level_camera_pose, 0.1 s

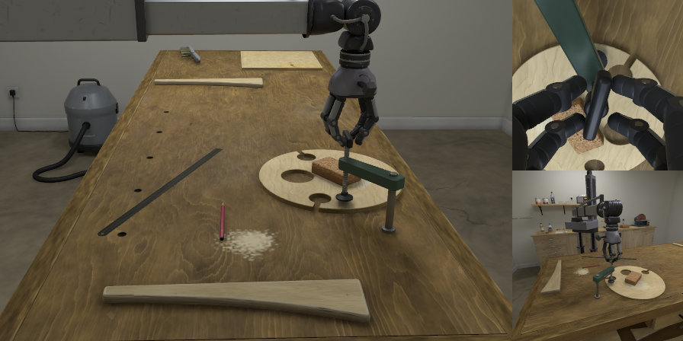R 197 390 1059, 0 100 0, -97 0 -26, 19, tips 19 -16 146, 18 19 147, -18 16 146, -18 -19 147. Camera 559, 0 41 91, 100 -1 0
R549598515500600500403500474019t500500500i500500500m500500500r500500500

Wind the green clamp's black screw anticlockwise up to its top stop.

R549598515500600500411500454000t500516493i500474488m500477489r500527488
